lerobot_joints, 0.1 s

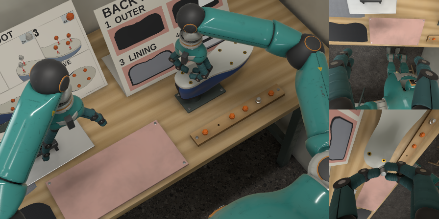R joints 112 57 -61 84 95 -105 -157, 564 -163 180, 0 0 -100, -85 -52 0, 7, tips 0 -16 130, 12 8 131, -12 9 131. L joints 137 74 -69 93 -61 115 -32, 455 224 357, 0 0 -100, 0 -100 0, 126, tips 0 75 145, 12 -74 147, -12 -74 147. Torso joints 393. Base. Camera -151 303 1386, 46 -24 -85, -52 -86 -4
{"right_j1.pos": 111.7, "right_j2.pos": 56.6, "right_j3.pos": -61.2, "right_j4.pos": 84.2, "right_j5.pos": 95.2, "right_j6.pos": -104.6, "right_j7.pos": -157.4, "right_grip.pos": 6, "right_thumb_x.pos": 0.0, "right_thumb_y.pos": -15.6, "right_thumb_z.pos": 129.7, "right_index_x.pos": 11.5, "right_index_y.pos": 8.3, "right_index_z.pos": 131.1, "right_middle_x.pos": -11.5, "right_middle_y.pos": 8.8, "right_middle_z.pos": 131.2, "left_j1.pos": 137.4, "left_j2.pos": 74.2, "left_j3.pos": -69.3, "left_j4.pos": 92.9, "left_j5.pos": -61.3, "left_j6.pos": 115.5, "left_j7.pos": -32.4, "left_grip.pos": 100, "left_thumb_x.pos": 0.0, "left_thumb_y.pos": 75.1, "left_thumb_z.pos": 145.4, "left_index_x.pos": 11.5, "left_index_y.pos": -74.1, "left_index_z.pos": 146.5, "left_middle_x.pos": -11.5, "left_middle_y.pos": -74.1, "left_middle_z.pos": 146.5, "t1.pos": 392.9, "forward.pos": 0.0, "left.pos": 0.0, "turn_left.pos": 0.0}

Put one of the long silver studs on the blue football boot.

{"right_j1.pos": 111.6, "right_j2.pos": 56.8, "right_j3.pos": -61.2, "right_j4.pos": 84.5, "right_j5.pos": 94.9, "right_j6.pos": -104.2, "right_j7.pos": -157.7, "right_grip.pos": 0, "right_thumb_x.pos": 0.0, "right_thumb_y.pos": -11.9, "right_thumb_z.pos": 127.9, "right_index_x.pos": 11.5, "right_index_y.pos": 4.4, "right_index_z.pos": 128.8, "right_middle_x.pos": -11.5, "right_middle_y.pos": 5.4, "right_middle_z.pos": 129.6, "left_j1.pos": 137.4, "left_j2.pos": 74.3, "left_j3.pos": -69.3, "left_j4.pos": 92.9, "left_j5.pos": -61.2, "left_j6.pos": 115.5, "left_j7.pos": -32.4, "left_grip.pos": 100, "left_thumb_x.pos": 0.0, "left_thumb_y.pos": 75.1, "left_thumb_z.pos": 145.4, "left_index_x.pos": 11.5, "left_index_y.pos": -74.1, "left_index_z.pos": 146.5, "left_middle_x.pos": -11.5, "left_middle_y.pos": -74.1, "left_middle_z.pos": 146.5, "t1.pos": 392.9, "forward.pos": 0.0, "left.pos": 0.0, "turn_left.pos": 0.0}
